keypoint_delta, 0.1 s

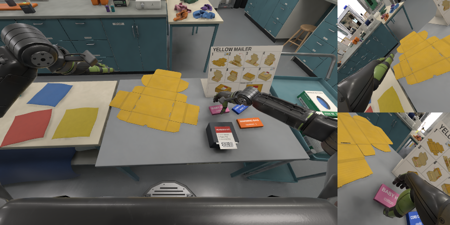R 295 584 467, -2 100 1, -20 -1 98, 73, tips 15 3 124, 21 91 125, 4 91 125, -13 92 122, -27 93 107. L -263 334 357, -3 100 -4, -10 -4 -99, 28, tips 56 -103 75, 26 -139 102, 4 -153 102, -17 -145 98, -39 -121 88. Base. Head 0 54. Camera 1430, 0 81 59, 100 0 0

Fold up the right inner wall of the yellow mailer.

R487487497506501504488498500t500500500i500500500m500500500r500500500l500500500 L543535510481495484497503490t500499499i500496496m501500500r500500500l499498497 B500500500
